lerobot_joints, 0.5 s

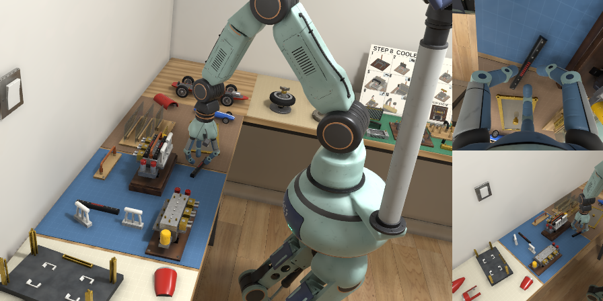R joints 39 29 122 14 22 -18, 295 -262 37, 0 0 -100, 83 -56 0, 37, tips 0 -27 146, 22 13 147, -23 13 146. Torso joints 270. Base. Camera 589 962 851, -25 -81 -52, -97 21 14
{"j1.pos": 39.2, "j2.pos": 29.4, "j3.pos": 122.3, "j4.pos": 14.1, "j5.pos": 22.3, "j6.pos": -17.8, "grip.pos": 26, "thumb_x.pos": 0.0, "thumb_y.pos": -26.7, "thumb_z.pos": 146.3, "index_x.pos": 22.5, "index_y.pos": 13.0, "index_z.pos": 146.6, "middle_x.pos": -22.6, "middle_y.pos": 13.1, "middle_z.pos": 146.4, "t1.pos": 270.3, "forward.pos": 0.0, "left.pos": 0.0, "turn_left.pos": 0.0}

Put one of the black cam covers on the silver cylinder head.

{"j1.pos": 38.9, "j2.pos": 30.4, "j3.pos": 122.5, "j4.pos": 14.5, "j5.pos": 21.0, "j6.pos": -18.1, "grip.pos": 27, "thumb_x.pos": 0.0, "thumb_y.pos": -27.1, "thumb_z.pos": 146.3, "index_x.pos": 23.2, "index_y.pos": 13.2, "index_z.pos": 146.8, "middle_x.pos": -23.4, "middle_y.pos": 13.6, "middle_z.pos": 146.6, "t1.pos": 270.3, "forward.pos": -0.2, "left.pos": 0.0, "turn_left.pos": 0.0}
